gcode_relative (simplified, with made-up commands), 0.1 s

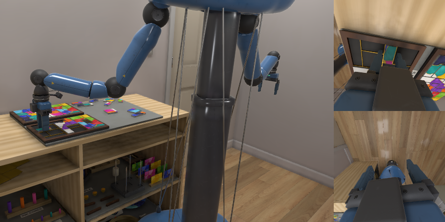R 403 -624 131, 0 0 -100, -78 -62 0, 94. L 121 700 39, 0 0 -100, 87 49 0, 39. Base. Camera -1180 497 532, 92 -26 -30, -25 -97 6

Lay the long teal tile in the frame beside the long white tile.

T2 G91 G1 X4.7 Y-2.0 Z4.1 A-0.1 B0.1 C-0.5 S38.8
